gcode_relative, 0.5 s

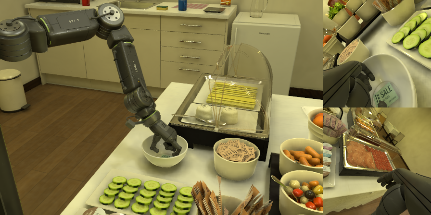R 405 72 307, 0 0 -100, 100 0 0, 81, tips 13 -10 103, 18 89 104, 3 90 105, -11 90 102, -24 88 86. L 289 587 34, 0 0 -100, -74 -68 0, 29, tips 13 -11 91, 13 -68 91, 5 -37 63, -8 -34 55, -18 -33 49. Camera 1048 201 625, -81 40 -44, 44 90 0

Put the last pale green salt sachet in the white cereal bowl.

T2 G91 G1 X-0.4 Y-0.7 Z95.3 A1.3 B-1.3 C0.1 S29.0
T2 M100 (little) -0.2 0.0 1.0
